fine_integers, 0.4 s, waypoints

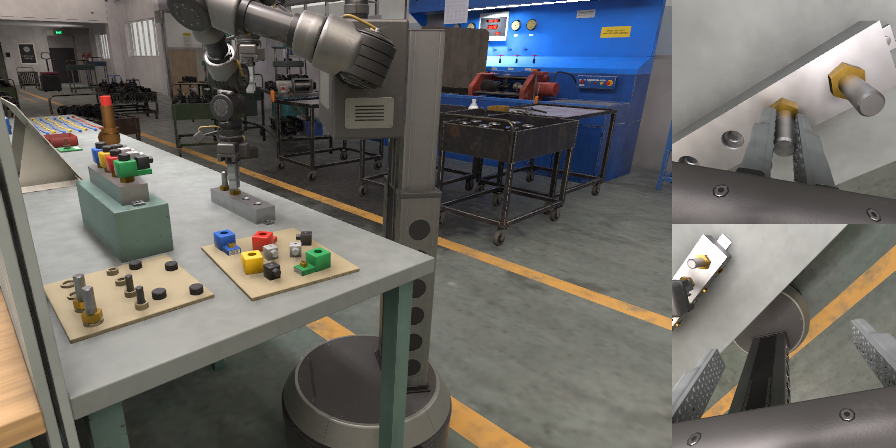R 335 -194 1163, 0 0 -100, 0 -100 0, 110. L 386 4 919, 0 0 -100, -22 -98 0, 16. Base. Camera 269 1306 1253, -12 -94 -33, -99 13 0
33456,-19413,116269,-31388,-5,-22,11000,38566,447,91895,31224,-3416,31,1589,0,0,0

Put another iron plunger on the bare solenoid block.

33441,-19383,116281,-31390,-4,-30,11000,38542,451,91872,31213,-3531,20,2692,1,0,-2
